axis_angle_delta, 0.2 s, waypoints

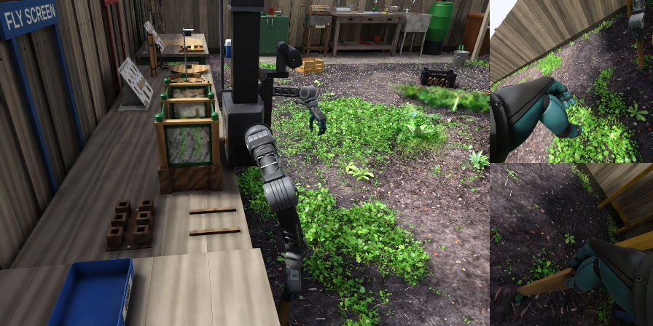R 125 -532 333, -22 17 -96, -4 -98 -17, 5, tips 15 37 124, 23 57 125, 6 57 124, -10 43 56. L 439 228 729, 0 0 -100, -49 87 -1, 44, tips 15 -17 124, 24 -76 125, 6 -77 126, -10 -40 66. Base. Camera -198 -1498 1481, 12 87 -47, 99 -13 2

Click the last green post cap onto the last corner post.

right position: 0.0 2.6 0.0; rotation: 0.88 -0.17 0.44 1.2; gripper: 0.0; thumb: 0.9 4.4 -2.8; index: -0.5 -2.7 -1.6; middle: -0.1 -2.2 -1.3; ring: 0.0 0.0 0.0
left position: 0.0 0.0 0.0; gripper: 4.4; thumb: 0.0 0.0 0.0; index: 0.0 -0.1 0.1; middle: 0.0 0.0 -0.1; ring: 0.0 0.0 -0.1
base: 0.0 0.0 0.0
